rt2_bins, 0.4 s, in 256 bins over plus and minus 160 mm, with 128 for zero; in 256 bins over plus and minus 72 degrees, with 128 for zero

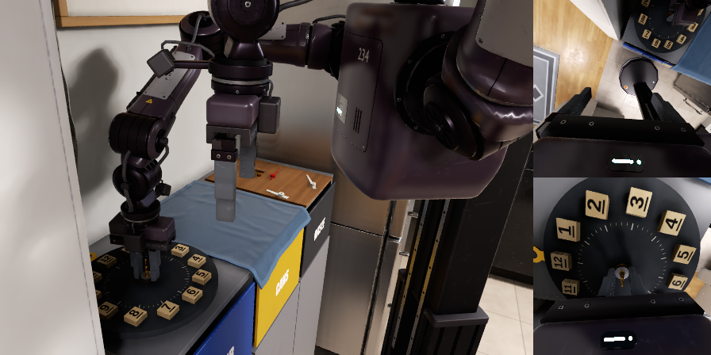R 486 -63 51, 0 0 -100, -96 29 0, 23. L 329 160 342, 0 0 -100, -28 -96 0, 110. Base. Camera 365 605 553, -14 -90 -40, -99 14 5

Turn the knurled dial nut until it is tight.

0 128 128 128 127 128 47 222 128 128 128 128 128 128 0 128 128 128
